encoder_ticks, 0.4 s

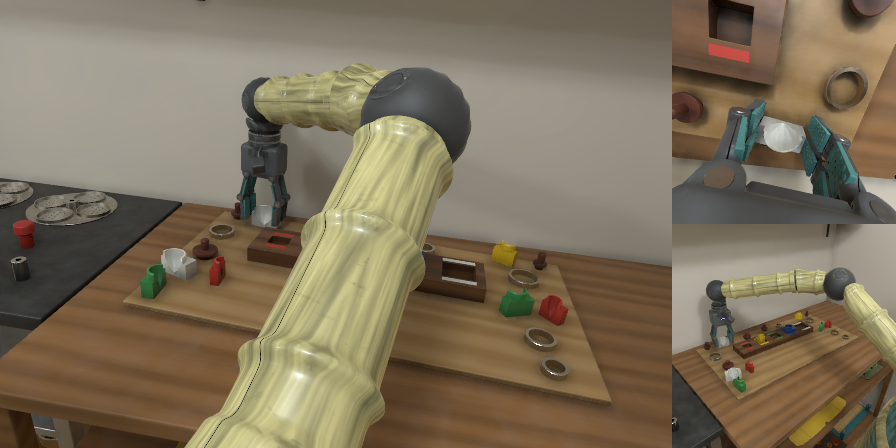R joints 119 13 55 66 -52 -79 48, 909 -29 47, -1 0 -100, 14 99 0, 57. Torso joints 413. Base. Camera 15 -314 461, 90 13 -42, 18 -98 7
3399,2202,2671,2804,1451,1146,2598,57,413,0,0,2048

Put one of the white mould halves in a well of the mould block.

3406,2208,2686,2801,1447,1126,2598,51,413,0,0,2048
